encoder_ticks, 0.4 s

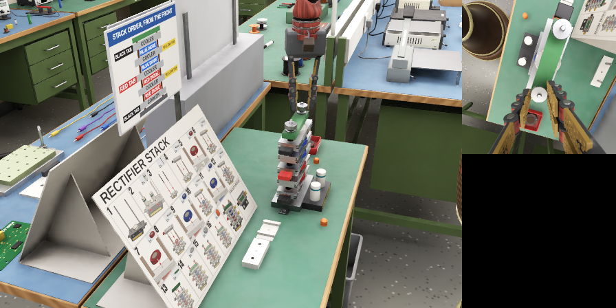R joints 28 21 38 89 0 33 61, 519 -262 243, 0 0 -100, 100 2 0, 28. Torso joints 425. Camera 665 861 703, 3 -88 -48, -100 -2 -2
2370,2283,2478,3057,2050,2421,2738,28,425

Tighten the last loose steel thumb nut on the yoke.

2371,2286,2477,3055,2048,2424,3329,0,425
